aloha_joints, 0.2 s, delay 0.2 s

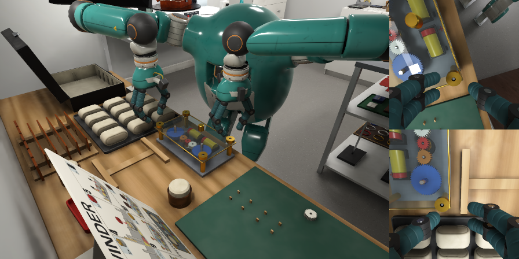R joints 123 66 -76 116 105 -90 98, 445 -121 914, 0 0 -100, 94 -34 0, 34, tips 0 -26 145, 12 25 147, -12 25 147. L joints 130 65 -83 123 -72 84 -140, 403 105 907, -1 0 -100, -71 70 1, 35, tips 0 26 145, 12 -25 147, -12 -25 147. Torso joints 358. Base. Camera 953 273 1291, -73 -37 -57, -45 89 -1
[2.275, 1.141, -1.452, 2.150, -1.254, 1.464, -2.435, 0.27, 0.000, 0.026, 0.145, 0.012, -0.025, 0.147, -0.012, -0.025, 0.147, 2.154, 1.152, -1.320, 2.026, 1.833, -1.568, 1.703, 0.27, 0.000, -0.026, 0.145, 0.012, 0.025, 0.147, -0.012, 0.025, 0.147, 0.358, 0.000, 0.000, 0.000]

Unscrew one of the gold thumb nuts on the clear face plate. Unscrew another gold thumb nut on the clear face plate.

[2.275, 1.141, -1.452, 2.151, -1.255, 1.464, -2.435, 0.27, 0.000, 0.026, 0.145, 0.012, -0.026, 0.147, -0.012, -0.026, 0.147, 2.167, 1.140, -1.341, 2.073, 1.842, -1.539, 2.217, 0.27, 0.000, -0.027, 0.145, 0.012, 0.025, 0.147, -0.012, 0.025, 0.147, 0.358, 0.000, 0.000, 0.000]
